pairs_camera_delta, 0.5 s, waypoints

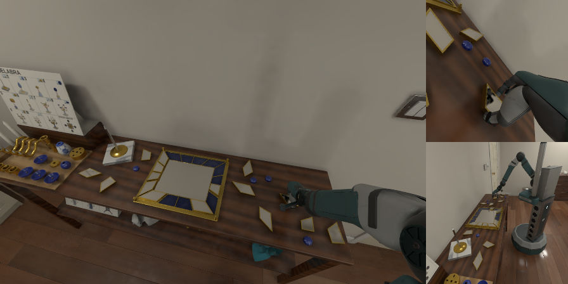R 330 246 734, 11 70 70, 14 -71 69, 26, tips 15 18 124, 15 74 125, 7 44 63. Base. Head 57 46. Camera 1514, 0 -70 -72

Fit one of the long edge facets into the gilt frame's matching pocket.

position x=-2 y=+0 z=-1 rotation rx=+0.5 ry=-2.7 rz=-25.7 grip=-15 thumb thumb_x=+0 thumb_y=+11 thumb_z=-2 index index_x=+1 index_y=-11 index_z=-2 middle middle_x=+0 middle_y=+0 middle_z=+0 | base forward=+0 left=+0 turn_left=+0.0 | head pan=-0.1 tilt=+0.0
